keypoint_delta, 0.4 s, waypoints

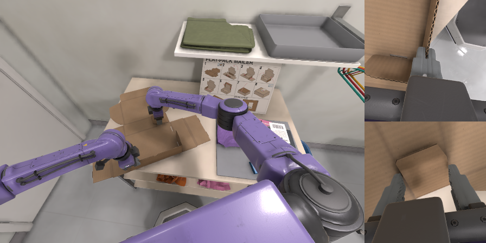R -138 648 506, -9 97 20, -24 -22 95, 67. L -204 615 225, 12 99 7, 37 2 -93, 2. Base. Head -20 54. Camera 1470, 0 81 59, 100 0 0

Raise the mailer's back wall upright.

R541484532531499458487507503 L499511501500500501503500493 B500500500 E499500
